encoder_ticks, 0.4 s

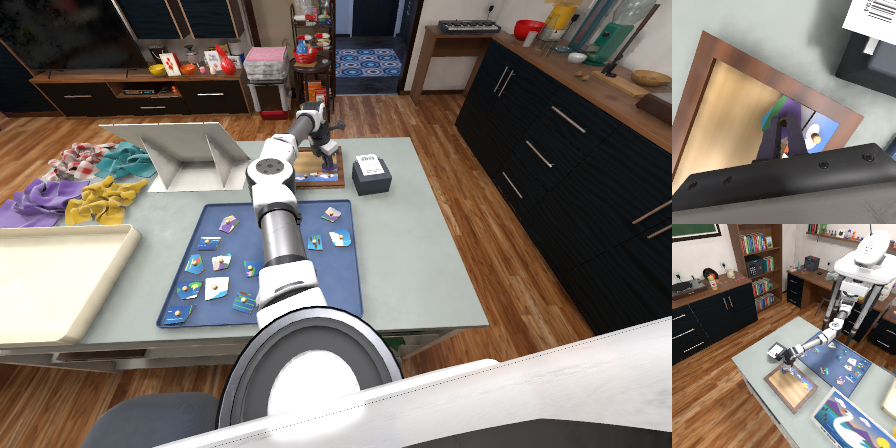R joints -12 89 98 40 77 73 33, 960 -141 44, 12 -21 -97, -86 -51 0, 10. Torso joints 627. Base. Camera 243 -16 610, 59 -13 -80, -21 -98 0
1913,3059,3163,2499,2921,2874,2429,10,627,0,0,2048

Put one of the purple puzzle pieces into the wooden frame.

1900,3056,3167,2526,2926,2864,2415,0,627,0,0,2048
